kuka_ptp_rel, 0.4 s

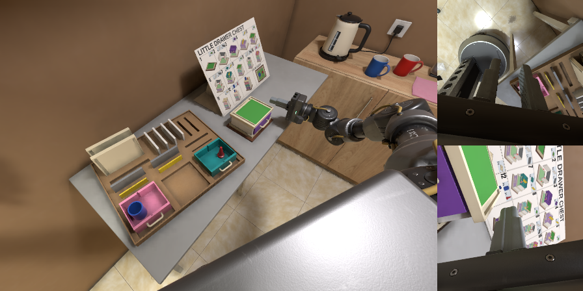R joints 50 61 -109 57 58 27 9, 612 -513 104, 85 52 -5, 4 3 100, 0. L joints 151 52 -134 125 -77 32 -147, 399 384 348, 0 0 -100, 87 -50 0, 26. Torso joints 824. Base. Camera 118 -32 642, 55 -26 -79, -42 -91 0

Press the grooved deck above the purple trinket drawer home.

R: PTP_REL {A1 19.95, A2 6.13, A3 -10.81, A4 22.61, A5 -27.18, A6 -11.14, A7 -12.99}
